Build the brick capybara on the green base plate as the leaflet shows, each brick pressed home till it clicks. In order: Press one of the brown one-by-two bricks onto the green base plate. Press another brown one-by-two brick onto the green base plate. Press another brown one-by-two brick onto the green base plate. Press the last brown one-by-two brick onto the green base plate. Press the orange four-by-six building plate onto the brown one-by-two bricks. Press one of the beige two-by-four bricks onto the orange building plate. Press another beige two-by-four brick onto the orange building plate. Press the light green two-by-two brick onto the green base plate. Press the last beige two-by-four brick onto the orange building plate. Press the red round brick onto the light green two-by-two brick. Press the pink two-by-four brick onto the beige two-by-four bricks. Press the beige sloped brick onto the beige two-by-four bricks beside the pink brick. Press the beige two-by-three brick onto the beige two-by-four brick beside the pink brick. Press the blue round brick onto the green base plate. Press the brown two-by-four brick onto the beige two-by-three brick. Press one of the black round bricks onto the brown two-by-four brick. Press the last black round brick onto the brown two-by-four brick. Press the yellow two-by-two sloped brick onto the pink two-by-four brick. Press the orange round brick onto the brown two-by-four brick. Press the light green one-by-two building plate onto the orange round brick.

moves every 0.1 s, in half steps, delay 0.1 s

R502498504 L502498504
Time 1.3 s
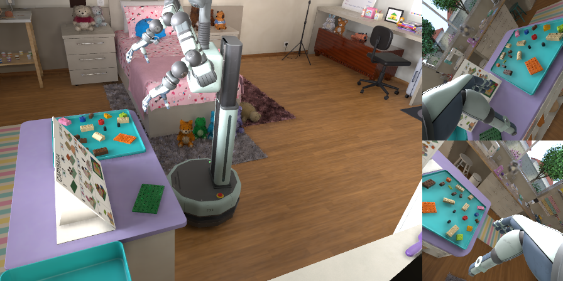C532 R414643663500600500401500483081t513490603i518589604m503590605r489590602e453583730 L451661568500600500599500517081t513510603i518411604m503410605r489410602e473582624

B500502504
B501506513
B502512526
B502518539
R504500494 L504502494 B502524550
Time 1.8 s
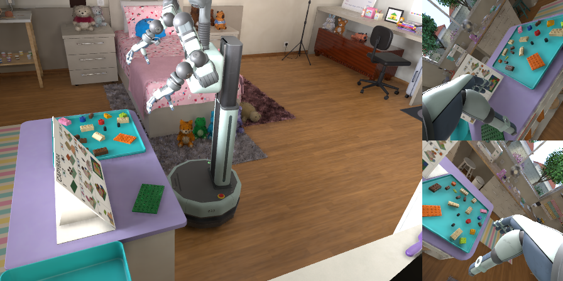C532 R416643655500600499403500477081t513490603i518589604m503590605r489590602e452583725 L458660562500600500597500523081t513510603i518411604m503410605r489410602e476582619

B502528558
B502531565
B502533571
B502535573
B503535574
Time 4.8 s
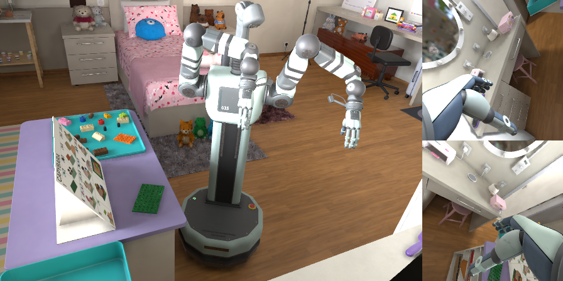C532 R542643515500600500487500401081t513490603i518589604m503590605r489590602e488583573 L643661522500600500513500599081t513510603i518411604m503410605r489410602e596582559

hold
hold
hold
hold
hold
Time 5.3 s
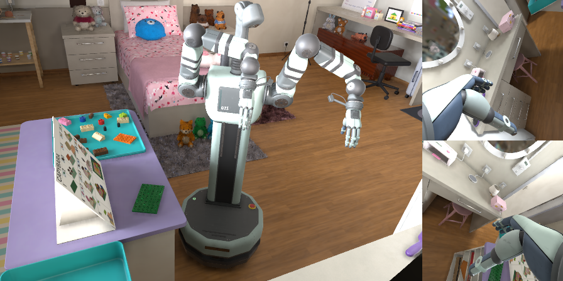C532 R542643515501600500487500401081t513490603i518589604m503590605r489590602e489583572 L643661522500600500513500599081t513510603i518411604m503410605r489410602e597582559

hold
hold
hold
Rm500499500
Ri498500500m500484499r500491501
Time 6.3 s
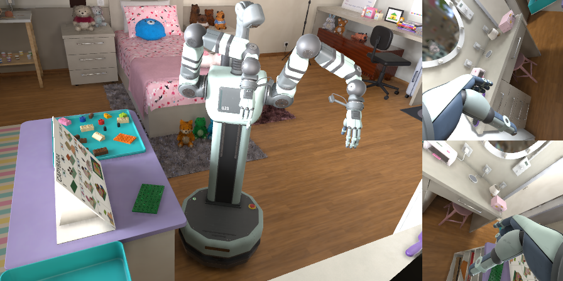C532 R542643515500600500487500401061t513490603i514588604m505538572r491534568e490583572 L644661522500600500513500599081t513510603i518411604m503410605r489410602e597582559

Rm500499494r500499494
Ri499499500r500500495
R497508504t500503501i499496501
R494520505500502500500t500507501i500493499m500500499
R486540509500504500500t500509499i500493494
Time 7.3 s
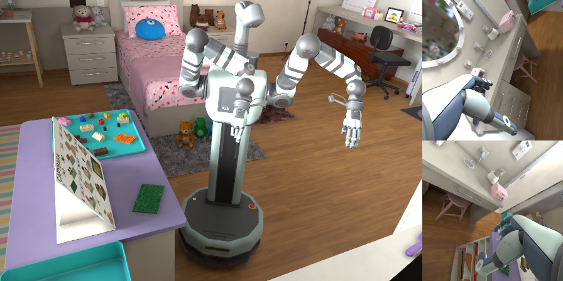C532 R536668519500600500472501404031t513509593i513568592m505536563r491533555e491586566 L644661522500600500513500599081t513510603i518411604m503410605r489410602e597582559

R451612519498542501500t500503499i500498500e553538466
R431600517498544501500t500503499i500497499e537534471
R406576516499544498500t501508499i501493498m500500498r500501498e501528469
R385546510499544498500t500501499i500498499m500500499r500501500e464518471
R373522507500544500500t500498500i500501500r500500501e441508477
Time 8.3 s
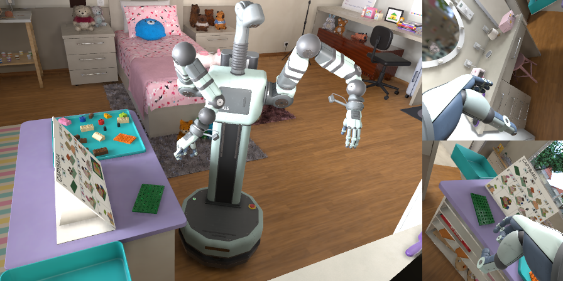C532 R482698527501600500410501457025t513513590i514565592m505536562r492534556e480596554 L643661522500600500513500599081t513510603i518411604m503410605r489410602e597582559

R378500541498544501500e423498524 L499498503
R379502549500544500500e415504525
R380500555500544500500e414506534
R384500559501544502500e416508542
R388500567501544502500e420510551
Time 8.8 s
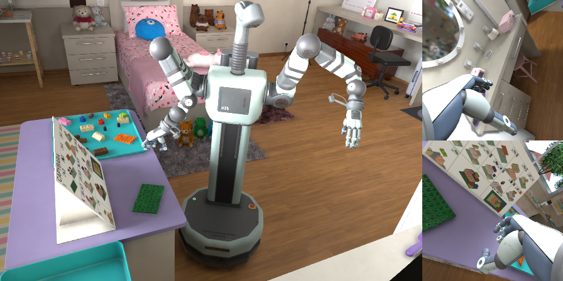C532 R448699540501600500400501498025t513513590i514565592m505536562r492534556e458595562 L643661522500600500513500599081t513510603i518411604m503410605r489410602e597582559

R393500573499544503500e440500555
R396500578499544503500e451498559
R400500583500544500500
R405500589500544500500e460500565
R409500592501544502500e478494557
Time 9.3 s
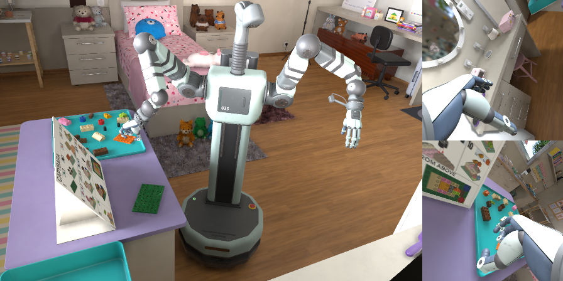C532 R420699561501600499408502539025t513513590i514565592m505536562r492534556e439596580 L643661522500600500513500599081t513510603i518411604m503410605r489410602e597583559

R413500597501544502500e497488539
R417500601501544502500e514482515
R418498603501544502500e520484495
R420500602500544500500e515496480
R420500602500544500500e502510468
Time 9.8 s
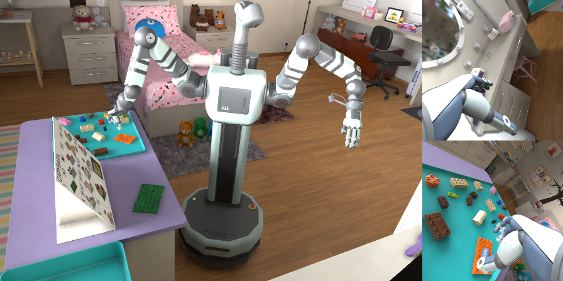C532 R396700588501600499432501574025t513513590i514565592m505536562r492534556e439593589 L643661522500600500513500599081t513510603i518411604m503410605r489410602e597582559

R419498605501544502500e487524464
R420498602501544502500e468536484
R421500604500544500500e451544512
R421500604500544500500e442550532
R421500604501544502500
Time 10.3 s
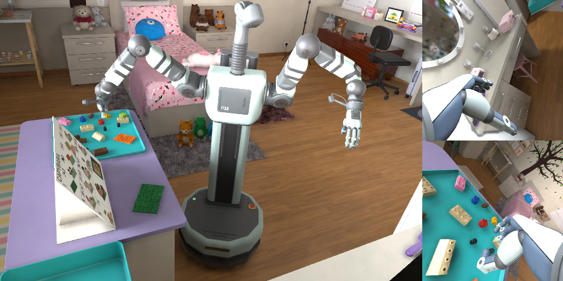C532 R374700617501600499469501595025t513513590i514565592m505536562r492534556e433600585 L643661522500600500513500599081t513510603i518411604m503410605r489410602e597583559

R421502604501540502500
R422502601501536502500
R425506593501528502500
R431514584499520503500
R446524568499514503500
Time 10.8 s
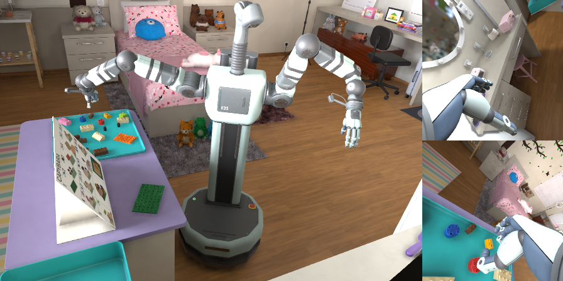C532 R352703644501600500502500600025t513513590i514565592m505536562r492534556e416621597 L643661522500600500513500599081t513510603i518411604m503410605r489410602e597583559

R464534546501508502500
R481534525
R493526508
R498514501
hold
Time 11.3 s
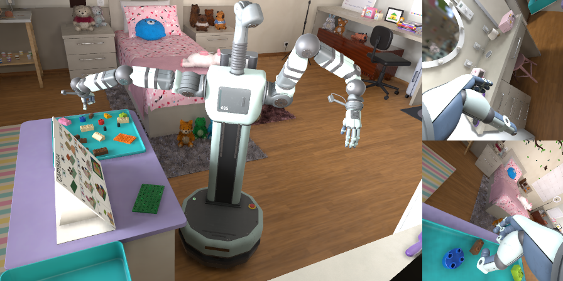C532 R345711653501600500508500600025t513513590i514565592m505536562r492534556e411641606 L643661522500600500513500599081t513510603i518411604m503410605r489410602e597583559

hold
hold
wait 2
R504496503
hold
hold
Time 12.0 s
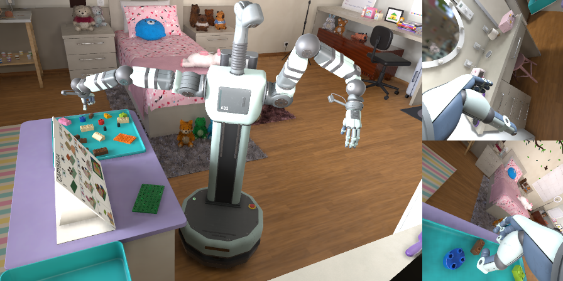C532 R345711653500600500508500600025t513513590i514565592m505536562r492534556e411641606 L643661522500600500513500599081t513510603i518411604m503410605r489410602e597583559

R503498501
R505504502
R508514503
R512530503498502501500
R516540501
R514542502
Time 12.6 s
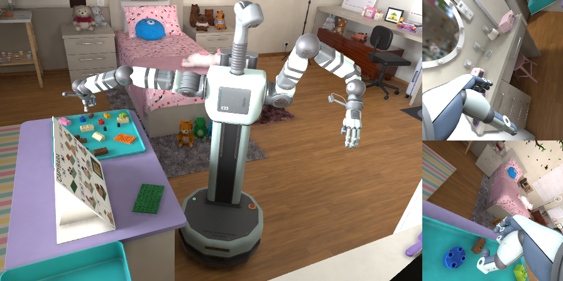C532 R346715653500600500508500600025t513513590i514565592m505536562r492534556e411642606 L643661522500600500513500599081t513510603i518411604m503410605r489410602e597583559

R508536503
R505526502
R503514501500500500500
R503506501
hold
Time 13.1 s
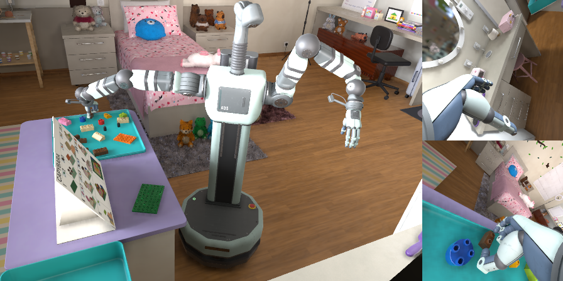C532 R348723654500600500509500600025t513513590i514565591m505536562r492534556e411646607 L643661522500600500513500599081t513510603i518411604m503410605r489410602e597583559

hold
Ri499500500
hold
R501502502
hold
R501502502i499501501
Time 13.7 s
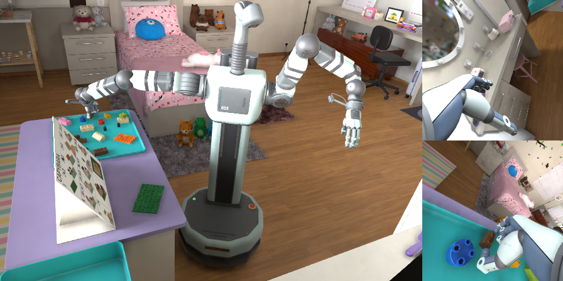C532 R348723654500600500509500600025t513513590i513565591m505536562r492534556e411647607 L643661522500600500513500599081t513510603i518411604m503410605r489410602e597583559

hold
Ri499501502
hold
Rt500501500i500499501
Rt501504500i501496500
Ri501495500
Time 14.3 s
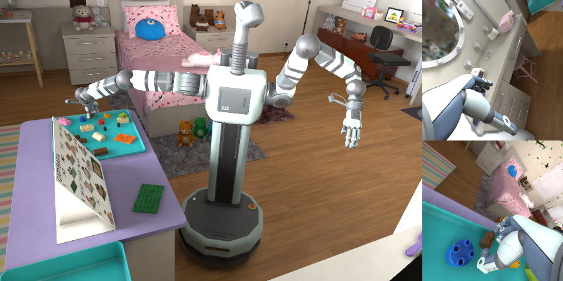C532 R348723654500600500509500600024t513514590i513564591m505536562r492534556e411647607 L643661522500600500513500599081t513510603i518411604m503410605r489410602e597583559

hold
Rt500502500i500496501
Rt500502500i500496501
Rt500499500i500500501
Rt500501499i500498499m500500499r500500499
Rt500504498i501495498m501500497r500500497
Rt500507498i501493498
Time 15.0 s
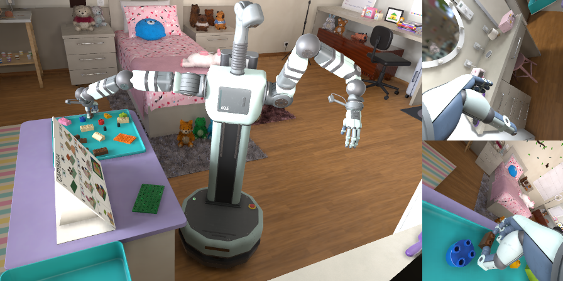C532 R348724654500600500509500600018t514517590i514559591m505537562r492534555e411647607 L643661522500600500513500599081t513510603i518411604m503410605r489410602e597583559

R501498502m500500497r500500498
R501486502t500507498i501492498m500500497r500500498
R502472499i501491498r500500498
R504448494500498500500t500507498m500500497r500500498
R512428488500494500500r500500498e509424476
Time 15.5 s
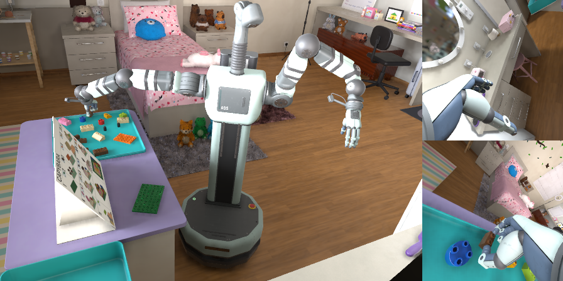C532 R348720653500600500508500600016t514519590i514558592m505537557r492534551e411645606 L643661522500600500513500599081t513510603i518411604m503410605r489410602e597583559

R528430460500486500500
R547444431500476500500i502491496m500500498r500501498
R558468408500460500500
R563490399500450500500
R564500397502444499500m500501499r500501498
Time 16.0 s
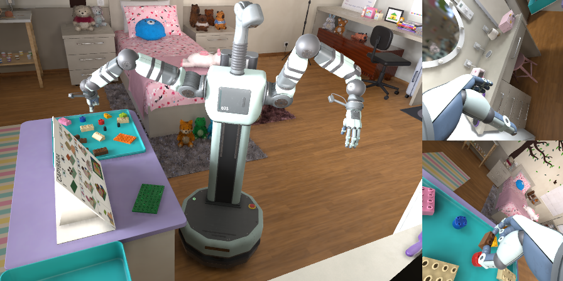C532 R358706635500600499483500599016t514519591i515558592m505537554r492535549e418619595 L643661522500600500513500599081t513510603i518411604m503410605r489410602e597583559

R562500397501442497500
R562500397499444498500
R563500399500444500500
R563500399500442500500
R561500400499444498500
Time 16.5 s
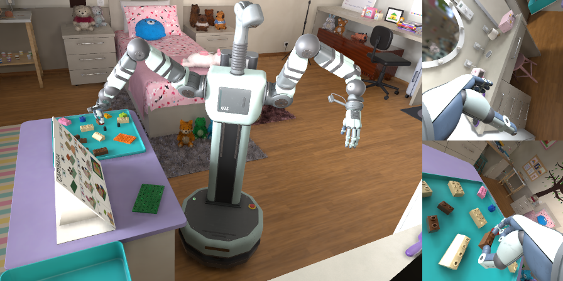C532 R374706606500600500434500575017t514519591i515558592m505538553r491536547e432603581 L643661522500600500513500599081t513510603i518411604m503411605r489410602e597583559

R562500402499444498500
R562502402500442500500
R564502401500442500500
R564500401499444498500
R564500401499444498500
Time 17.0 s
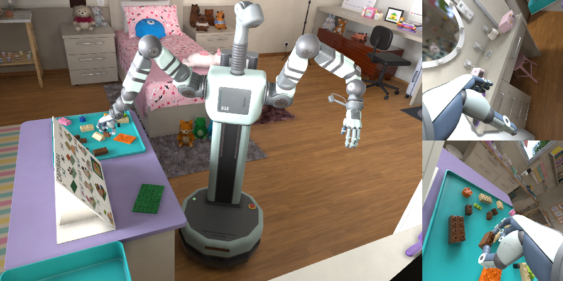C532 R391706578500600500404500528017t514519591i515558592m505538553r491536547e446596571 L643661522500600500513500599081t513510603i518411604m503410605r489410602e597583559

R563500404500444500500
R565502403500444500500
R565502403499444498500
R565502405499442498500
R567502404500442500500
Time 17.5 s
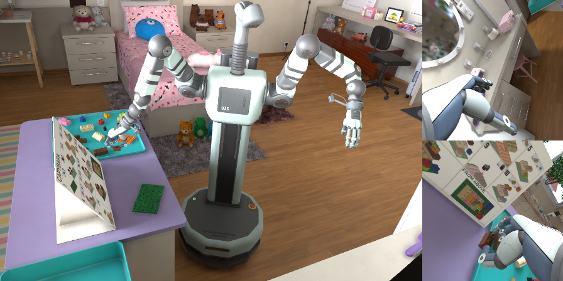C532 R409707549500600500403500474017t514519591i515558592m505538553r491536547e456593565 L643661522500600500513500599081t513510603i518411604m503410605r489410602e597583559

R568502406500444500500
R568502406499444498500
R568502406499442498500
R570502405499442498500
R571502407500444500500
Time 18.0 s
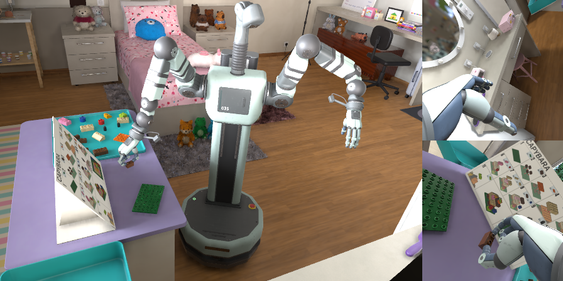C532 R428707522500600500432500427017t514519591i515558592m505538553r491536547e462594561 L643661522500600500513500599081t513510603i518411604m503410605r489410602e597583559

R571502407498444501500
R571502407499444498500
R571504407499446498500
R568508410499454498500t501507497m500500499r500501500
R562514417500466500500
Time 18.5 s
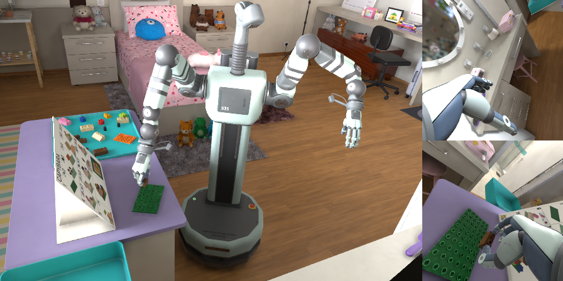C532 R448708495500600500478500402017t514519591i515558592m505538553r491536547e464599555 L643661522500600500513500599081t513510603i518411604m503410605r489410602e597583559

R550524437500480500500
R535532457497490499500
R518528478497496499500
R506520493
R498510501
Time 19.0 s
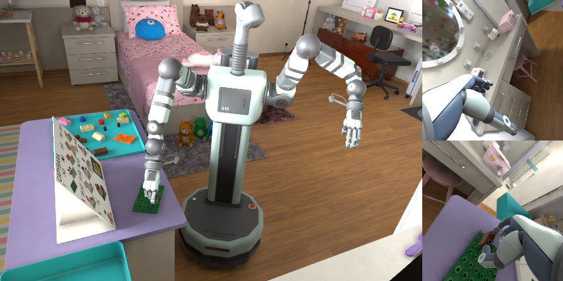C532 R458715482500600500492500400017t515519591i515558592m505538552r491537547e468609546 L644661522500600500513500599081t513510603i518411604m503410605r489410602e597583559

R497502504500500500500
R499500503
hold
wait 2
R497498504
hold
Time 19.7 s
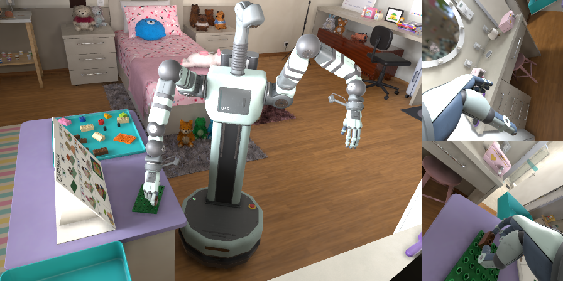C532 R458716482500600500492500400017t515519591i515558592m505538552r491537547e468610545 L643661522500600500513500599081t513510603i518411604m503410605r489410602e597583559

R496500502
hold
hold
R499498503
R499498507
R496500515499500498500
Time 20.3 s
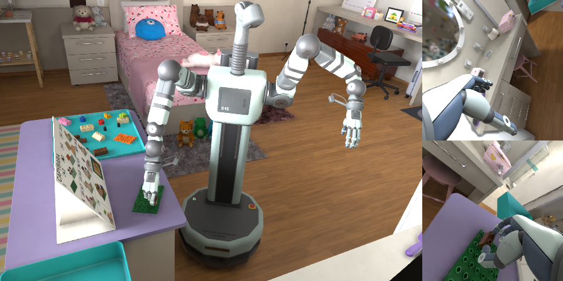C532 R457716482500600500492500400017t515519591i515558592m505538552r491537547e468610545 L643661522500600500513500599081t513510603i518411604m503410605r489410602e597583559

R494502525498500496500
R490504536496498495500
R489510536496498495500
R492516526498500496500
R497516512
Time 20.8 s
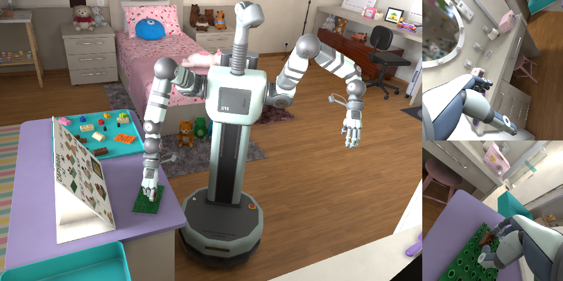C532 R456718488503600498493498400017t515519591i515558592m505538552r491537547e463609547 L643661522500600500513500599081t513510603i518411604m503411605r489410602e597583559

R500512504
R501506502
R499504503
hold
hold
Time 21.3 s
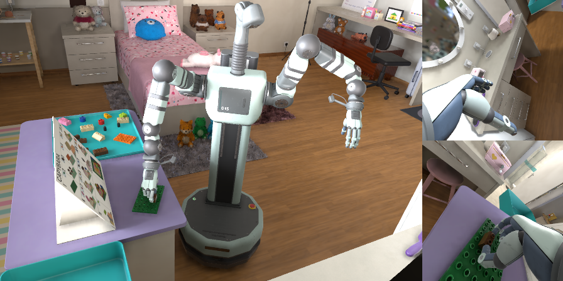C532 R455721490504600498493498400017t515519591i515558592m505538552r491537547e462611546 L644661522500600500513500599081t513510603i518411604m503410605r489410602e597583559

hold
R500502500t500509497i501489495
R500504500t501512496i502487493
R500506500
R500510500
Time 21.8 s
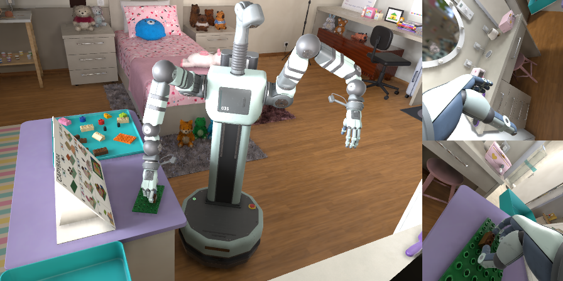C532 R455721490504600498493498400017t515519591i514558591m505538552r491537547e462612546 L643661522500600500513500599081t513510603i518411604m503410605r489410602e597583559

R500510500i502487494
R499510503
R499512503
hold
hold
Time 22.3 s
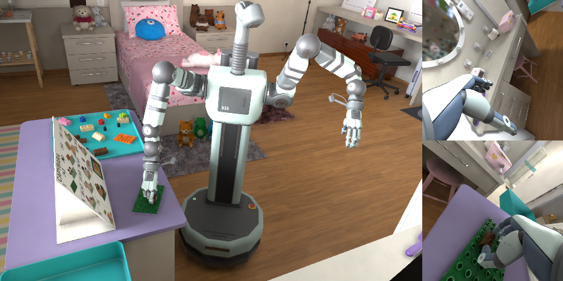C532 R455722490504600497493497400017t515518591i514558591m505538552r491537547e462613545 L644661522500600500513500599081t513510603i518411604m503410605r489410602e597583559

R499506503t500510497i502490496
R498500501t500503499i501496499
R498498501t500499500i499500500
R499498503i500501500
R500500504501500502500t500498500i500501500
R502502504502500504500i500501500
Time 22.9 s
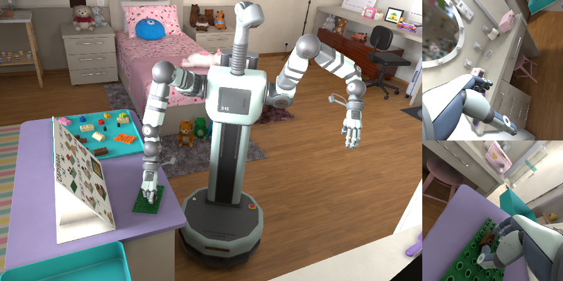C532 R455722489503600498493498400019t515517591i514559591m505538552r491537547e462612546 L643661522500600500513500599081t513510603i518411604m503410605r489410602e597583559

R504504503502500504500t499496500i499503500
R504504503500502504500t499496500i499504500
Rt499498500m500500501r500500501
Ri500502500m500499505r500499504
Rm500500506r500497505
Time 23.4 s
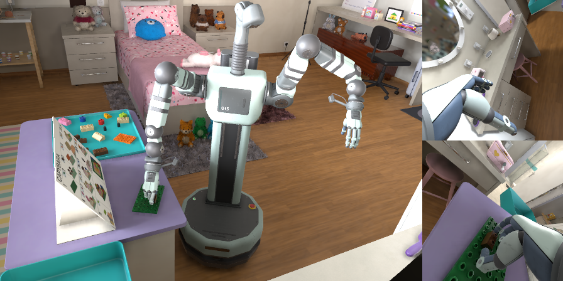C532 R456723490500600499492499400025t514513591i514563591m505537553r491536548e465612545 L644661522500600500513500599081t513510603i518411604m503410605r489410602e597583559

Rm500500505r500498506
Rt500502500i500499501m500500506r500499505
Rt500505500i500495501
hold
Ri501495500
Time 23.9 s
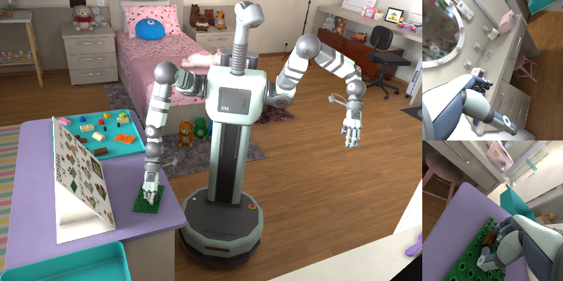C532 R456723490500600499492499400020t514516591i514561592m505537562r492534555e465612545 L643661522500600500513500599081t513510603i518411604m503410605r489410602e597583559

Rt500502500
Rt500501499i501495498
Rt500510496i502488494m500500498r500500498
Rt501519493i503481490m500500497
Rt502521492i504481489r500500498
R499500503496500500500t502523491i504479489m500500497r500500498
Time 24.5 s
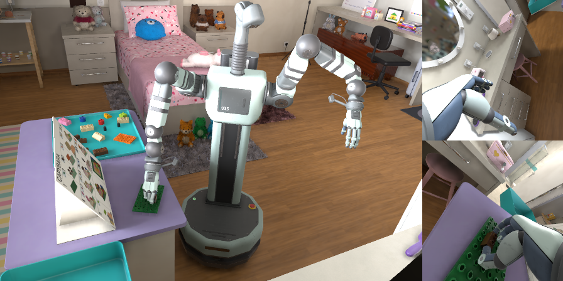C532 R456723490500600499492499400017t514518591i514558591m505537560r492534554e465612545 L643661522500600500513500599081t513510603i518411604m503410605r489410602e597583559

R499500503491500500500t503523490i505478488r500500498
R498500505487500502500m500500497r500500498
R498500505487500502500r500500498
R500500504487500502500
R500500504489500501500m500500498r500500498
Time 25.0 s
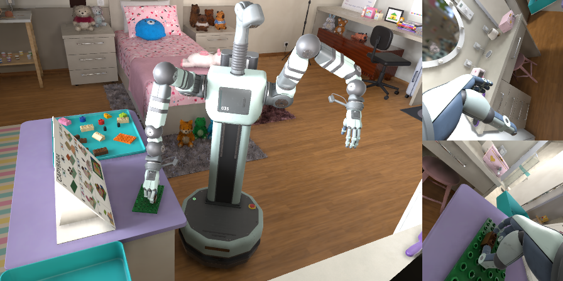C532 R456723490499599490492490401016t514519591i514558592m505537556r492534551e463613545 L644661522500600500513500599081t513510603i518411604m503410605r489410602e597583559

R500500504493500499500
Ri505477486m500500498r500501498
hold
hold
R499500503494500501500m500501498r500501499
R500500504487500502500
